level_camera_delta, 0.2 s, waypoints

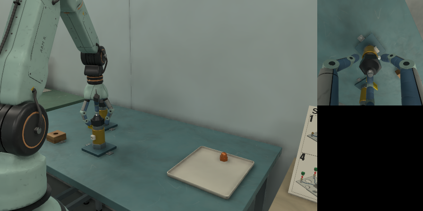R -237 369 978, 0 100 1, -96 0 27, 59, tips 0 -38 146, 32 19 146, -33 19 147. Base. Camera 1349, 0 30 95, 100 -1 0

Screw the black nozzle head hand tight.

R500499500500400500483t500508500i492495499m508495499 B501500500
